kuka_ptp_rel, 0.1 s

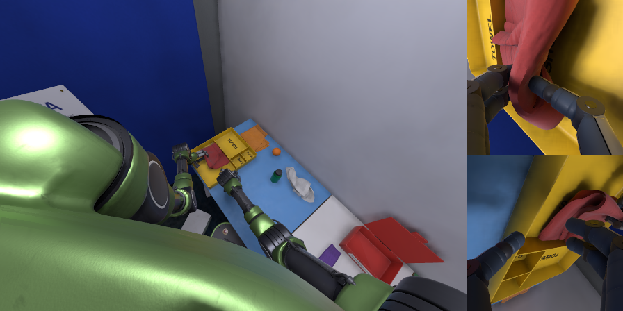R joints -58 15 63 -26 -76 -20, 427 225 92, 39 50 -77, -15 86 49, 44, tips 0 -31 145, 12 30 146, -12 30 146. L joints 40 6 70 5 -74 -71, 480 430 57, 62 -34 -71, -62 34 -71, 3, tips 0 -8 140, 12 -28 146, -12 -29 146. Torso joints 793. Base. Camera 94 30 1001, 45 21 -87, 42 -91 0

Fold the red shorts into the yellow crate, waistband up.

L: PTP_REL {A1 -0.28, A2 -0.05, A3 0.54, A4 -0.02, A5 -0.47, A6 0.32}
L: GRIP(0.0)
